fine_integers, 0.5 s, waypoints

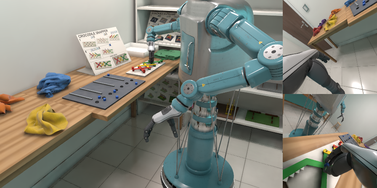R 202 -594 44, -1 0 -100, 28 96 0, 12, tips 15 33 125, 24 60 126, 6 60 126. L 348 400 27, 0 0 -100, -100 0 0, 96, tips 15 12 123, 21 -106 124, 4 -106 125. Base. Camera 540 1181 569, -13 -90 -41, -99 14 0
20219,-59426,4446,-4471,-31031,-60,1228,1491,3288,12503,2449,6001,12588,642,6032,12558,34806,39969,2739,22209,-22219,-9,9600,1517,1195,12311,2120,-10564,12425,411,-10617,12530,0,0,0

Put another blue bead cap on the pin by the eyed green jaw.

20832,-59074,6327,-4545,-31019,-62,2247,1494,2723,12502,2349,6525,12584,641,6577,12554,34831,39979,2745,22207,-22222,-7,9600,1516,1194,12311,2121,-10562,12426,411,-10615,12531,1,4,-1
